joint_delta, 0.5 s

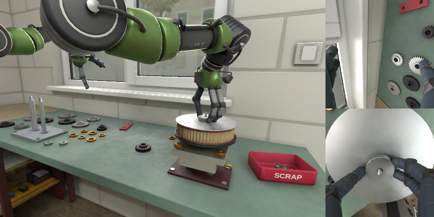R joints 30 -6 105 39 -91 104, 422 -339 181, -1 0 -100, -65 -76 0, 41, tips 0 -30 145, 12 28 146, -12 28 146. L joints 5 2 112 -1 -111 -6, 563 260 288, 69 1 -72, -72 1 -69, 126, tips 0 75 145, 12 -74 147, -12 -74 147. Torso joints 823. Base. Camera -121 -441 315, 89 41 -21, 42 -91 2

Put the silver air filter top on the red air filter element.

R500507543500467540506t500498500i500505500m500503500 L500500501500500500500 B500500500
